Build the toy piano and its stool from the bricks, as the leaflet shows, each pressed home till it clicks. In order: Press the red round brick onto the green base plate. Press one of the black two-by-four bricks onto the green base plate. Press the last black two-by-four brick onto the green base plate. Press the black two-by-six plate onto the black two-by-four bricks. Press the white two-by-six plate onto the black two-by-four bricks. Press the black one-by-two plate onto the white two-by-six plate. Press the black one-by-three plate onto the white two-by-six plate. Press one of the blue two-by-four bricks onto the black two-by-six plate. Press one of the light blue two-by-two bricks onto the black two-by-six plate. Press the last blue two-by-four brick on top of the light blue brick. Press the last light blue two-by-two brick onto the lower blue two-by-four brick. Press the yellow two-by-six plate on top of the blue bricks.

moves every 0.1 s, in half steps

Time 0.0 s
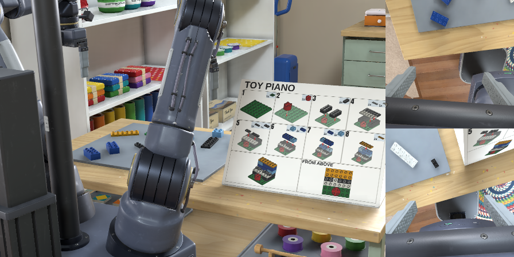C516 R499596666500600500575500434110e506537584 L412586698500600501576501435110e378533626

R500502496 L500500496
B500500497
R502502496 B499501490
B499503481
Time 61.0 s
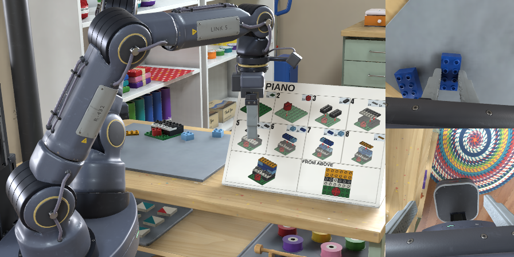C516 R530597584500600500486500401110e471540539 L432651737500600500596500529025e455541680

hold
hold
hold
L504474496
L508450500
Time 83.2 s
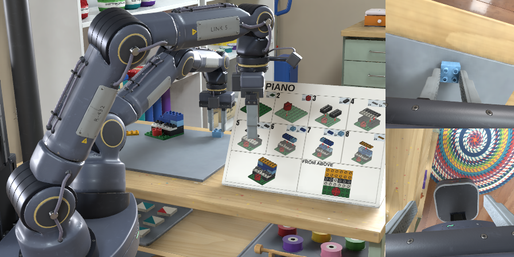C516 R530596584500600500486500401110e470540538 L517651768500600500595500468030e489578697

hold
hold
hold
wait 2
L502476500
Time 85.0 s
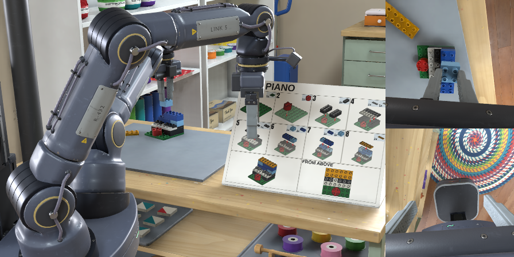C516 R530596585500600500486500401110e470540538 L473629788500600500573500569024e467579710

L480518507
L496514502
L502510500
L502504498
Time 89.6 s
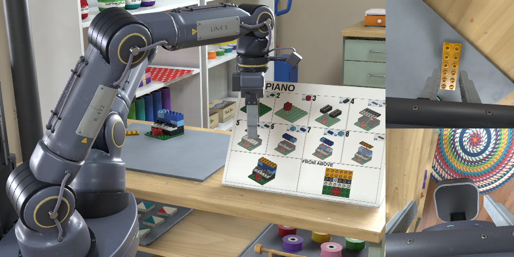C516 R530597584500600500486500401110e471540538 L438649781500600500488500599030e464571707

hold
L502500496
hold
L502502498
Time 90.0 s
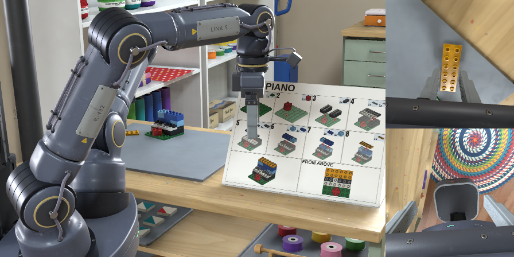C516 R530597584500600500486500401110e471540538 L438649781500600500489500599030e464571707

L504514498500502500500
L506524498
L504526496
L502522498
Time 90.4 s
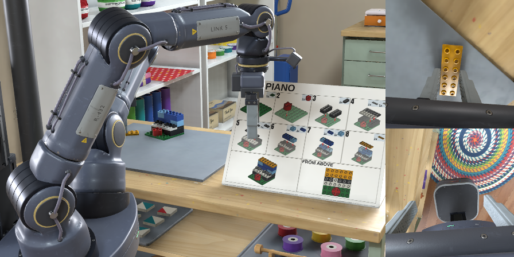C516 R530597584500600500486500401110e471540538 L438653781500600500490500599030e464573708

hold
hold
L502502496502500500470
hold
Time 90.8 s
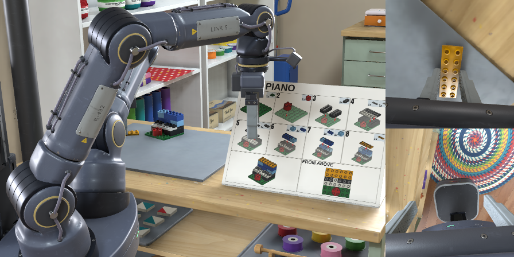C516 R530597584500600500486500401110e471540538 L438654781500600500490500599031e464573708

hold
hold
hold
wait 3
L504474498
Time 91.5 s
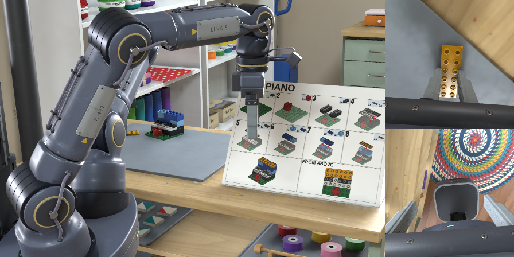C516 R530597584500600500486500401110e471540539 L438654781500600501490500599024e464573708

L508446498500504500500
L530432499500518502500
L556432501500534502500
L578428502500548500500
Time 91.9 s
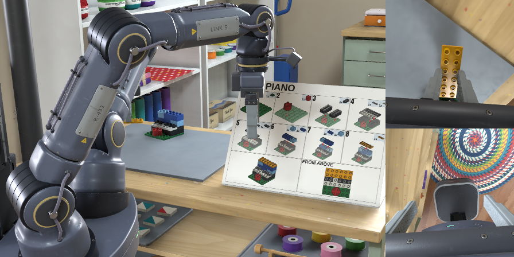C516 R530597584500600500486500401110e471540538 L444641781500600501503499600024e465568705

L588426502500556500500
L604446503500566500500
L614476503498574500500
L606498505498572500500
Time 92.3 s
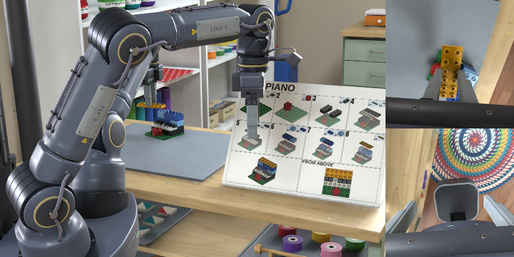C516 R530597584500600500486500401110e471540538 L465630782500600500548500588024e469567703

L588504504500560500500
L558512501500536500500
L528516499500512500500
L508514498
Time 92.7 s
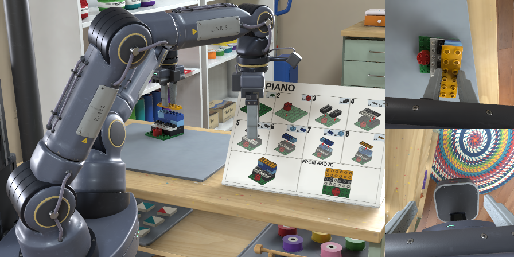C516 R530597584500600500486500401110e470540538 L477632783500600500571500570024e472572704

L504508498
L502504498
hold
hold
hold
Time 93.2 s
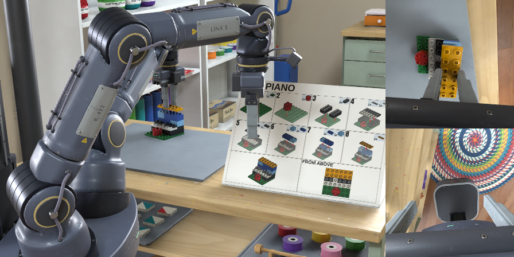C516 R530597584500600500486500401110e470540538 L478633783500600500571500570024e472572704

L502508496
L502514496500498500500
L502514498
L502510500
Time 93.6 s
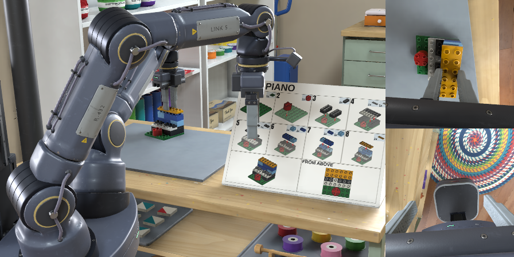C516 R530597584500600500486500401110e470540538 L478635783500600500570500571024e473572704

L500510498
L502510498
L502516496
L502528498
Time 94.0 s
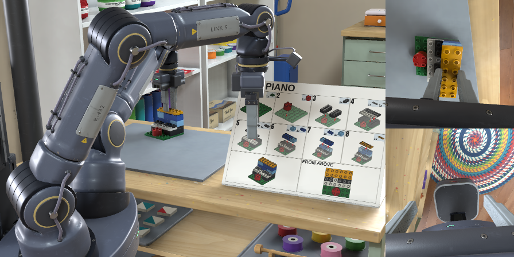C516 R530596584500600500486500401110e470540538 L477636783500600500570500571024e473572704

L502538498
L502546498
L502546498
hold
hold
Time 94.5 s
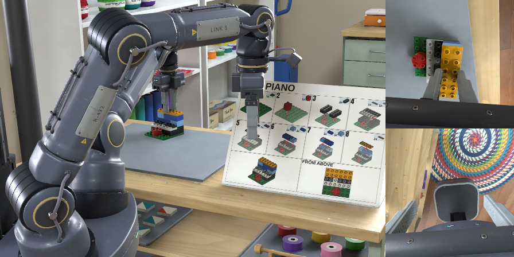C516 R530597584500600500486500401110e471540539 L477637783500600501570499571025e473573705

L502522498
L502506496498500502514
L502502496498500502506
hold
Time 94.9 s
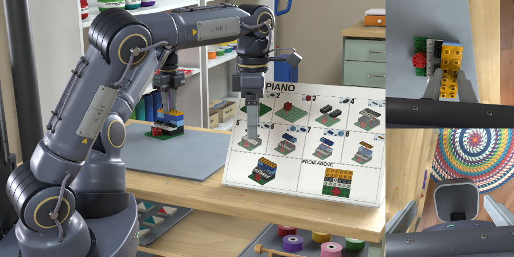C516 R530597585500600500486500401110e471540539 L478637783500600500570500571031e473572704

hold
L502496498
L502476498
L500460496500500500529
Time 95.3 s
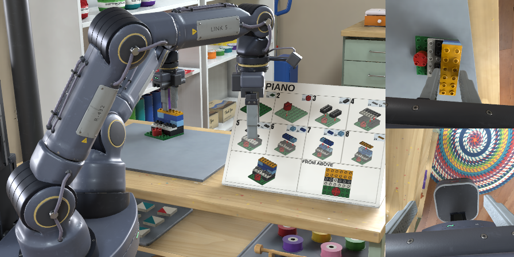C516 R530596585500600500486500401110e470540538 L478635783500600500570500571031e473572704

L497458480
L494464462
L491460442e494428448
L485454429
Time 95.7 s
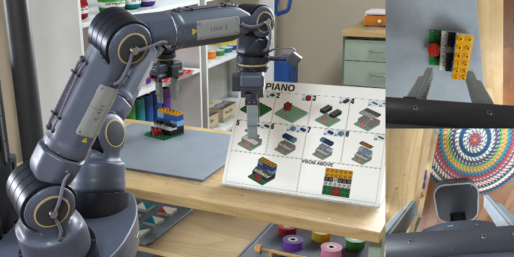C516 R530596584500600500486500401110e470540538 L476625774500600500570500571060e473562697

L483450425
L483452427
L489462437
L492472452
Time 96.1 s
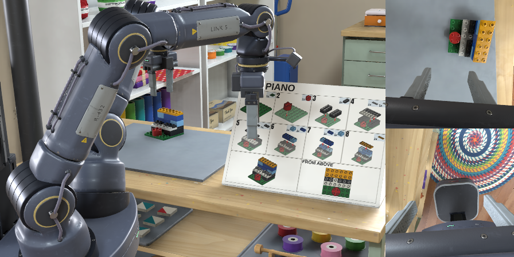C516 R530596584500600500486500401110e471540539 L472616762500600500571500571060e468547684

L497486474
L498496490
hold
L502502498500500500500
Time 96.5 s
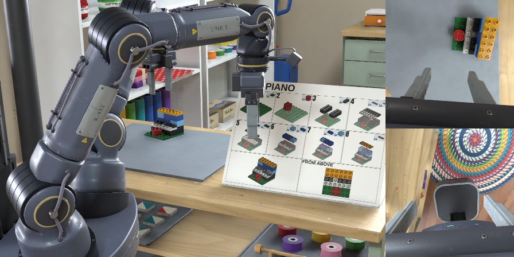C516 R530597585500600500486500401110e471540539 L471614759500600500570500571060e467545681

hold
hold
hold
hold
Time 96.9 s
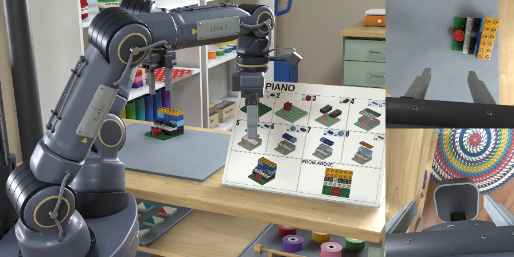C516 R530597584500600500486500401110e471540539 L471614759500600500570500571060e467545681

hold
hold
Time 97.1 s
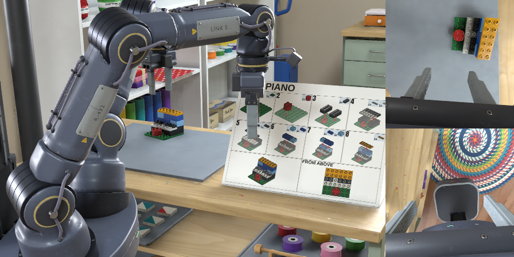C516 R530597584500600500486500401110e471540539 L471614759500600500570500571060e467545681

hold
hold
hold
hold
L502500496
done
